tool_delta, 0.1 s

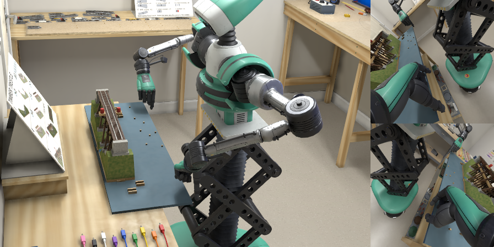R -98 953 2026, 6 100 2, 27 0 -96, 14, tips 15 27 124, 15 67 126, 6 44 74, -10 40 66, -22 39 60. L 78 967 1419, 5 100 1, 28 0 -96, 67, tips 16 9 124, 15 -102 125, 6 -43 74, -10 -40 66, -22 -39 60. Base. Camera 981, 3 46 89, 100 -6 0

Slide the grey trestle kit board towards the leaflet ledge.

R499500513500500500499t500500500i499500500m500500500r500501499l500500500 L500500500500500500499t500500500i500500500m500500499r500500500l500500500 B500500500
